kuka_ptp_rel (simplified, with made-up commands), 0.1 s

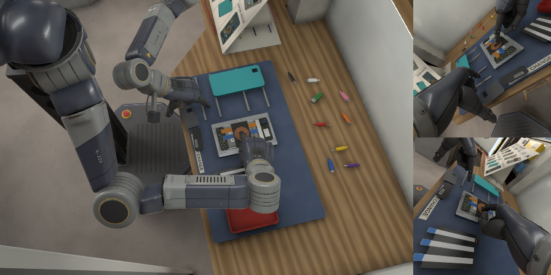R joints 69 48 -74 72 89 -89 -90, 434 -288 28, 0 11 -99, 8 99 11, 0, tips 33 78 95, 29 110 121, 5 40 64, -10 38 58, -22 37 54. L joints -25 44 -82 90 10 -112 111, 278 -132 36, 0 0 -100, -98 -17 0, 71, tips 16 12 123, 15 -105 124, 6 -44 74, -10 -40 66, -21 -39 59. Torso joints 648. Base. Camera 342 -577 920, -2 37 -93, 100 -5 -4

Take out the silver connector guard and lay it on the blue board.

; hold
